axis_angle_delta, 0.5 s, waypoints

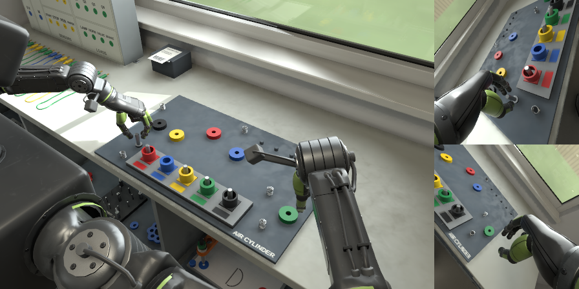R 409 -320 158, -1 -1 -100, 94 34 -2, 27, tips 15 26 124, 24 68 125, 6 68 125, -10 41 66, -21 39 60. L 436 215 53, -1 0 -100, -77 64 1, 21, tips 15 -30 123, 24 -66 125, 6 -66 125, -10 -40 66, -21 -39 59. Base. Camera -62 -485 709, 59 48 -65, 61 -79 -2

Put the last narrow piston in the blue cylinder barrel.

right position: 0.0 0.0 0.0; gripper: 2.7; thumb: 0.0 0.0 0.0; index: 0.1 0.0 0.0; middle: 0.0 0.0 0.0; ring: 0.0 0.0 0.0; little: 0.0 0.0 0.0
left position: 0.0 0.0 0.0; gripper: 1.4; thumb: 0.0 -0.3 0.1; index: 0.0 0.4 0.0; middle: 0.0 0.6 0.1; ring: 0.0 0.0 0.0; little: 0.1 0.0 0.0
base: 0.0 0.0 0.0
